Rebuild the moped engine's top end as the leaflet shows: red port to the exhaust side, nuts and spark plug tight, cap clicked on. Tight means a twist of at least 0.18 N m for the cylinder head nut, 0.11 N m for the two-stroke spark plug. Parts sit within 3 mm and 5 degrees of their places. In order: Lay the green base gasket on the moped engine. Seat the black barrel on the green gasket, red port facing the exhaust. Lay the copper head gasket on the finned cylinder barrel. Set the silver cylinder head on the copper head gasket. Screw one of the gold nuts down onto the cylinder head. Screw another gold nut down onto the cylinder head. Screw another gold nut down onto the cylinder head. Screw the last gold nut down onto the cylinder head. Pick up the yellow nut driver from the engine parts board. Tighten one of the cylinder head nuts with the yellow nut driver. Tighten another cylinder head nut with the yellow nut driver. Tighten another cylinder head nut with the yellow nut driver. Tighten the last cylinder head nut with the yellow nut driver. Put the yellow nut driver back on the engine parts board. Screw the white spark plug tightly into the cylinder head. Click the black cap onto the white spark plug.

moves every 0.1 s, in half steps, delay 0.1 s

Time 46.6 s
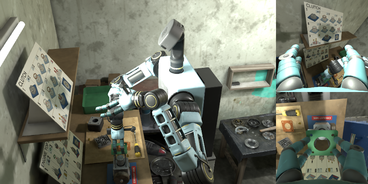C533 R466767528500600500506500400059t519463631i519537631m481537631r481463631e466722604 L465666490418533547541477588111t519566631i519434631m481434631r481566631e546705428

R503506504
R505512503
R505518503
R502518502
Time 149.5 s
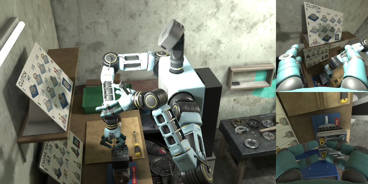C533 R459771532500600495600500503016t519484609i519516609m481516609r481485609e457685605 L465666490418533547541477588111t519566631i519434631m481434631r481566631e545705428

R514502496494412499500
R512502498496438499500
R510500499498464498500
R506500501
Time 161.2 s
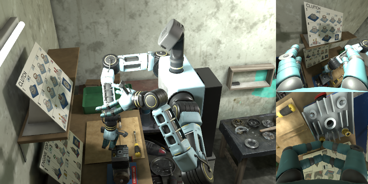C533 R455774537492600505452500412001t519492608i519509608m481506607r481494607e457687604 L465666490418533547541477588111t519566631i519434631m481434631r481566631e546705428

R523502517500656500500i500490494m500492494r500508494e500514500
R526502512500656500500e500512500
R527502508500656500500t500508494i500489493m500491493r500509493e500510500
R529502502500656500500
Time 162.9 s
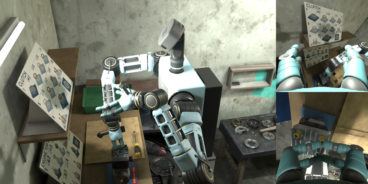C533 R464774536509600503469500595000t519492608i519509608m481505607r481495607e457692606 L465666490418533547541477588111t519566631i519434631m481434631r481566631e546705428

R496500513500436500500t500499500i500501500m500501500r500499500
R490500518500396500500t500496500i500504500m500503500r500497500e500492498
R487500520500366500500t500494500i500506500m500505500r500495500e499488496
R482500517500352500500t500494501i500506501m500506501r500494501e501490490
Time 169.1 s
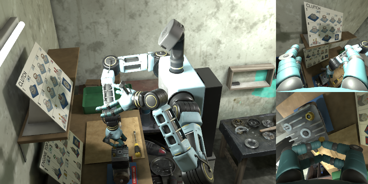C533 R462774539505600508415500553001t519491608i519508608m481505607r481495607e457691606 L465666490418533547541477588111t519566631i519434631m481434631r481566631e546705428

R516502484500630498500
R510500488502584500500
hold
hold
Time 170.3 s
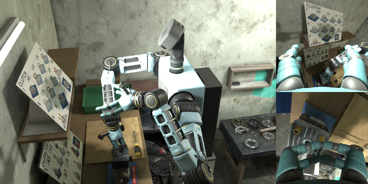C533 R464774538508600505444500583003t519490608i519509608m481507608r481493608e457691606 L465666490418533547541477588111t519566631i519434631m481434631r481566631e546705428

R480500513500348500500t500498500i500504500e501492490
R477500507500346500500i500502500m500503500r500497500e499490496
R476498503500346500500m500503501r500497501e503490492
R478498499500346500500t500500501i500501501m500503501r500497501e499488494
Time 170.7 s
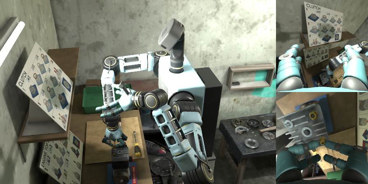C533 R460775540501600509401500513012t519486608i519514608m481511608r481489608e457690605 L465667490418533547541477588111t519566631i519434631m481434631r481566631e546705428

R479498493500346500500e499488494
R482500488500346500500e499492496
R485498482500346500500e500496498
R489498479500346500500e500496498
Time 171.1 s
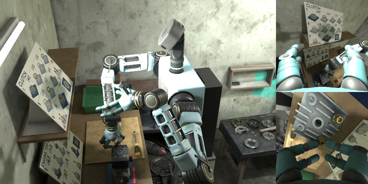C533 R456775538493600506433500425013t519486609i519515609m481514609r481486609e457688604 L465666490418533547541477588111t519566631i519434631m481434631r481566631e546705428

R495500479500346500500e500496500
R499500478500344500500e500496500
R505500479498344500500e500496502
R509498480498346500500e500500500
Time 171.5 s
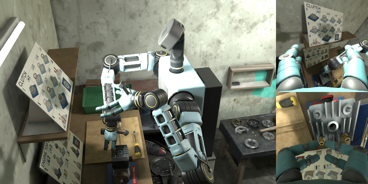C533 R455775534491600499514500401013t519486609i519515609m481514609r481486609e457687604 L465666490418533547541477588111t519566631i519434631m481434631r481566631e546705428

R516498482498346500500
R520498485498346502500e500502502
R523500489500346502500e500502502
R525500494500346500500e498504500
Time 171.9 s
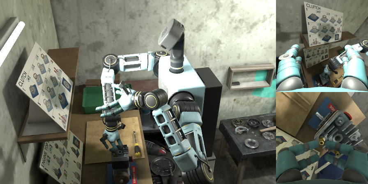C533 R456775531494600493578500438013t519486609i519515609m481514609r481486609e457687604 L465666490418533547541477588111t519566631i519434631m481434631r481566631e546705428

R526500498500346500500e500506500
R527500504500346500500e498504502
R526500510498346500500e500506500
R524500513500352500500
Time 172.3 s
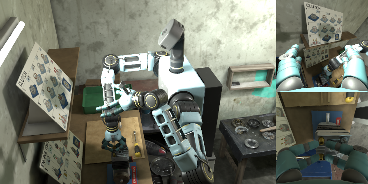C533 R460775530502600491598500519013t519486609i519515609m481514609r481486609e457688605 L465666490418533547541477588111t519566631i519434631m481434631r481566631e546705428

R516498512500392500500
hold
hold
R503500504
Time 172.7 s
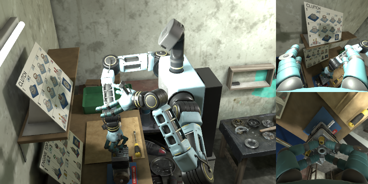C533 R463775531507600494566500575013t519486609i519515609m481514609r481486609e457688605 L465666490418533547541477588111t519566631i519434631m481434631r481566631e546705428

hold
hold
Rt500505500i500495500m500495501r500505501
hold
Rt500505500i500495500m500495500r500505500
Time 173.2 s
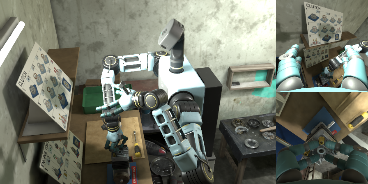C533 R463775532507600494564500577011t519487609i519514609m481513609r481487609e457689605 L465666490418533547541477588111t519566631i519434631m481434631r481566631e546705428

Rt500500499i500495500m500495500r500505500
Ri500500499m500495500r500505500
Rt500503498i500497498m500498498r500502498
Rt500505498i500496497m500498497r500502497
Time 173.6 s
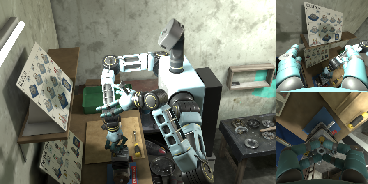C533 R463775532507600494564500577005t519489609i519510610m481507609r481493609e457688605 L465666490418533547541477588111t519566631i519434631m481434631r481566631e546705428

Rm500498497r500502497
R498500500500526498500
R493502495500572500500m500497498r500503498
R485502492500616500500i500496498e500496498
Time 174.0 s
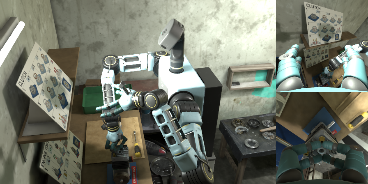C533 R463774531507600494569500573001t519492608i519508608m481507608r481494608e457689605 L465666490418533547541477588111t519566631i519434631m481434631r481566631e546705428

R481502493498644500500t500503498i500495497m500496497r500504497e499492496
R477502497498654500500e499492496
R476502503498658500500t500504498i500494497m500495497r500505497e500494500
R477502509500658500500e500498498
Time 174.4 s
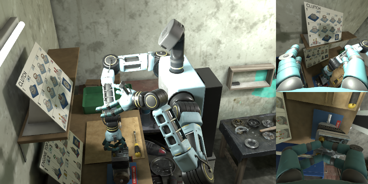C533 R460775530501600491599500515001t519491608i519508608m481506607r481494607e457687604 L465666490418533547541477588111t519566631i519434631m481434631r481566631e546705428

R480502515500658500500t500505497i500493496m500494496r500506496e500498498
R483502519500658500500e501496494
R487502524500658502500t500506496i500492494m500493495r500507495
R492502527500658502500
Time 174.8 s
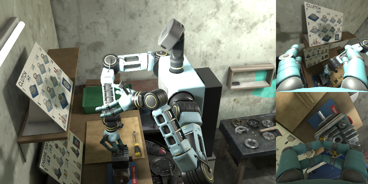C533 R456775531494600493575500434001t519491608i519508608m481506607r481494607e457687604 L465667490418533547541477588111t519566631i519434631m481434631r481566631e546705428

R496502529500658502500t500507495i500491493m500492494r500508494
R502502530498658502500e500506500
R508502529498658502500t500508495i500489492m500491493r500509493e500504498
R514502526500658502500e500504498
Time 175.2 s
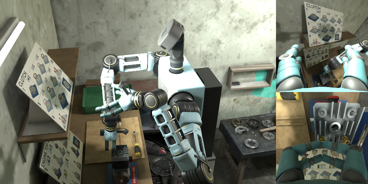C533 R454775535491600501497500400000t519492608i519508608m481505607r481495607e457687604 L465666490418533547541477588111t519566631i519434631m481434631r481566631e546705428

R520502523500658500500e500510498
R523502519500658500500e500512500
R526502514500658500500e500514500
R528502510500658500500e500514500
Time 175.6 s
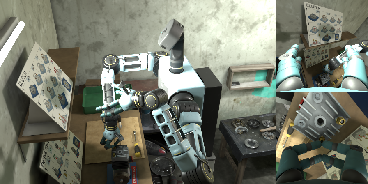C533 R456775539494600507421500439000t519492609i519508608m481505607r481495607e457688605 L465666490418533547541477588111t519566631i519434631m481434631r481566631e546705428

R529502504502658500500e500514502
R528504498502658500500e500514502
R527504492502658500500e500512502
R524504486500658500500e500514502
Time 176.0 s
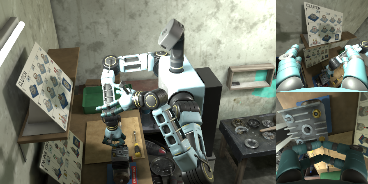C533 R461775540503600509405500533000t519492609i519508608m481505607r481495607e457690605 L465666490418533547541477588111t519566631i519434631m481434631r481566631e546705428

R520504483500658500500e501516504
R516502484500632500500e500510502
R508502489500586500500
R505502495
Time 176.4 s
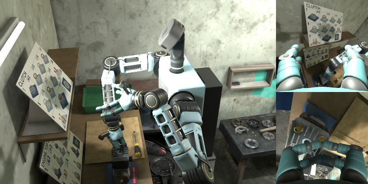C533 R464775537508600504453500588000t519492609i519508608m481505607r481495607e457691606 L465666490418533547541477588111t519566631i519434631m481434631r481566631e546705428

R504502499500514498500
R502502502
hold
R502502502500498500500t500506496i500491494m500493495r500507495
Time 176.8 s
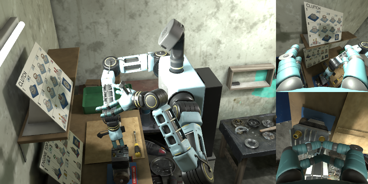C533 R464775536509600503469500595000t519492609i519508608m481505607r481495607e457692606 L465666490418533547541477588111t519566631i519434631m481434631r481566631e546705428

R501502504500490500500t500502499i500497498m500498498r500502498
R501502506500476500500t500499500i500501500m500501500r500499500
R495502511500436500500t500496500i500503500m500503500r500497500
R492502517500396500500t500494500i500506500m500505500r500495500
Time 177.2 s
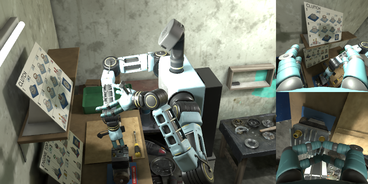C533 R464775537509600503462500593001t519492608i519509608m481507608r481493608e457692606 L465666490418533547541477588111t519566631i519434631m481434631r481566631e546705428

R486500518500366500500t500493500i500507500m500506500r500494500e501494490
R483500519500352500500t500497500i500506501m500506501r500494501e501490490
R480498513500348500500i500502501e500486488
R477498509500346500500i500500501e499486494
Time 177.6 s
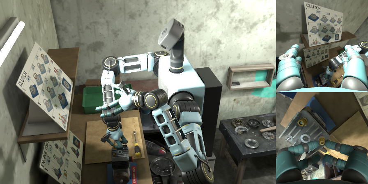C533 R461775539504600508410500544014t519485609i519515609m481513608r481487608e457690605 L465666490418532547541477588111t519566631i519434631m481434631r481566631e546705428

R478498503500346500500e501490492
R478498499500346500500i500499500e499488494
R479498493500346500500e499488494
R480500489500346500500e499492494
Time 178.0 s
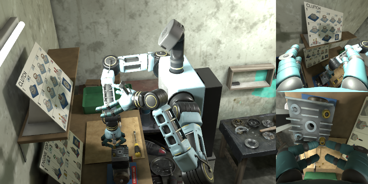C533 R458775540498600509404500471014t519485609i519515609m481514609r481486609e457689605 L465666490418533547541477588111t519566631i519434631m481434631r481566631e546705428

R486500484500346500500e499496496
R489500481500348502500e500498498
R495500479498348500500e500498500
R501500478500346500500e500496500
